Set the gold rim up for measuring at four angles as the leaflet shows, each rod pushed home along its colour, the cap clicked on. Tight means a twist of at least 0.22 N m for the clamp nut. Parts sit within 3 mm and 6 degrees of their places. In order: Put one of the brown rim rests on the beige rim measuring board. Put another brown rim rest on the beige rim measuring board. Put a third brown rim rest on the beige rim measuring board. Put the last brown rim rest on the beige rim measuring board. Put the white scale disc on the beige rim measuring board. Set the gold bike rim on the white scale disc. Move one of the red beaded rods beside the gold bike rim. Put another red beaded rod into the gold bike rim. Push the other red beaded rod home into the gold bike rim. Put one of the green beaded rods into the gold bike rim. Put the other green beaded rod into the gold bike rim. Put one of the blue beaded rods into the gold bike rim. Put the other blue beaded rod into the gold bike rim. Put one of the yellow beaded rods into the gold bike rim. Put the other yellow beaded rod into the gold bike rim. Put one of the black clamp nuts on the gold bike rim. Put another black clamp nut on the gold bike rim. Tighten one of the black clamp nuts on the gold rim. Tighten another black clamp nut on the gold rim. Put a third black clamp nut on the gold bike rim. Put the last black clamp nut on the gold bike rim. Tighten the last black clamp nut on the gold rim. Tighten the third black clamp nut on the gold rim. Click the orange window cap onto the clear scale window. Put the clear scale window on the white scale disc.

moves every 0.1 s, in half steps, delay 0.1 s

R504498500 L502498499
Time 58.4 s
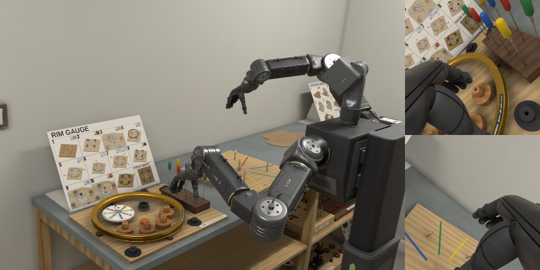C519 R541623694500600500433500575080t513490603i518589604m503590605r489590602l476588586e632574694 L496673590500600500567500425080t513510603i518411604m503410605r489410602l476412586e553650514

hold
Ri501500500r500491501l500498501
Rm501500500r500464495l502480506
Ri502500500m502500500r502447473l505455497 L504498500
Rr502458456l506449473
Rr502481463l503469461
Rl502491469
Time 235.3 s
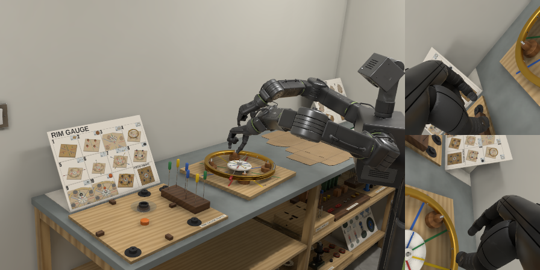C519 R553645713493596526401497484015t512520604i512559606m505536562r492534555l482533550e636609756 L539653657472596498573520434014t513480604i513442606m505463562r492466555l482467550e586599571

L502498499501500502500
hold
hold
hold
hold
B501503500
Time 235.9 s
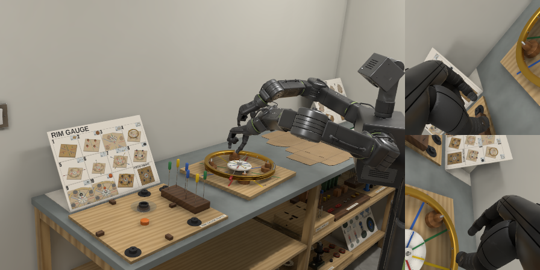C519 R553645713493596526401497484015t512520604i512559606m505536562r492534555l482533550e636609756 L539653657471596498573521434014t513480604i513442606m505463562r492466555l482467550e586599570

B504511500
B508522500
B513534501
B517545501
B520554501
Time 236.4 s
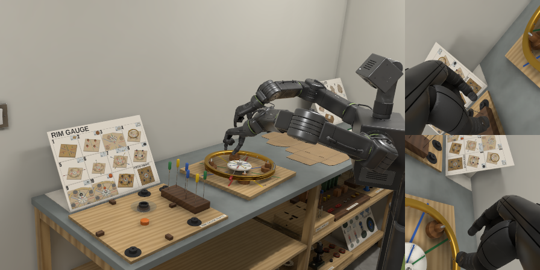C519 R547645705492596526401497484015t512520604i512559606m505536562r492534555l482533550e631609749 L533652649471596498573521434014t513480604i513442606m505463562r492466555l482467550e582599563

L500500496 B523560501
B524564501
B524564501
B523562501
B522558501
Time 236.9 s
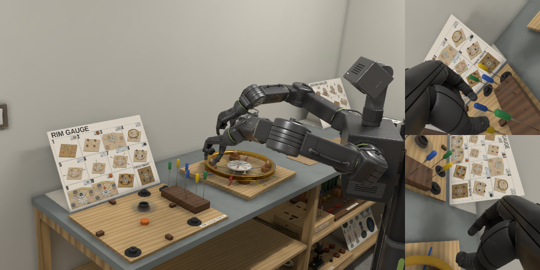C519 R527645677493596526401497483015t512520604i512559606m505536562r492534555l482533550e612609722 L513653621471596498573521435014t513480604i513442606m505463562r492466555l482467550e563599537

B519551501
B516542501
B512531501
L507496508498500501500 B507519500
hold
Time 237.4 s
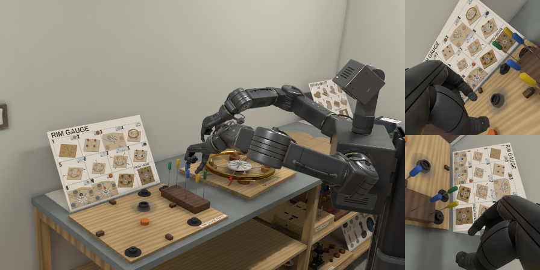C519 R513645656493596526402497483015t512520604i512559606m505536562r492534555l482533550e597609701 L499653600471596499573521435014t513480604i513442606m505463562r492466555l482467550e549599515

hold
L506498504
hold
hold
hold
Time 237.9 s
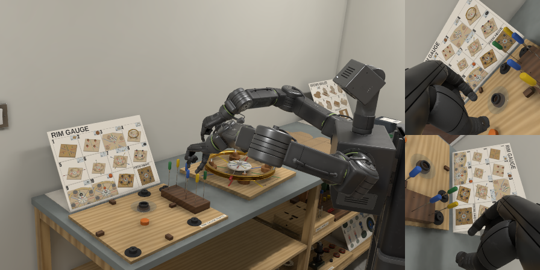C519 R513645657492596526401497483015t512520604i512559606m505536562r492534555l482533550e596609699 L500653601471596498573520435014t513480604i513442606m505463562r492466555l482467550e548599514

hold
hold
R471502486510498503500 L506498489493510509500
R436506470520494503500 L506500478486518519500
R406512454530492505500 L506502465480526525500
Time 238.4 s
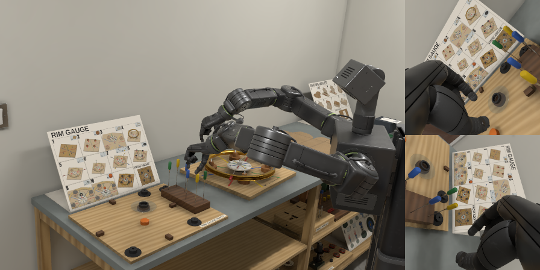C519 R511645656492596528402497483015t512520604i512559606m505536562r492534555l482533550e595609699 L500653600469595497571521433014t513480604i513442606m505463562r492466555l482467550e548599513

R395512447535490506500 L506504461479530528500
R393514448535490507500 L508504460477530529500
R394512450535490507500e421502387 L510502461477530529500
R396512451535490507500 L511502463477530529500
R400510454533492508500 L509502464477530529500
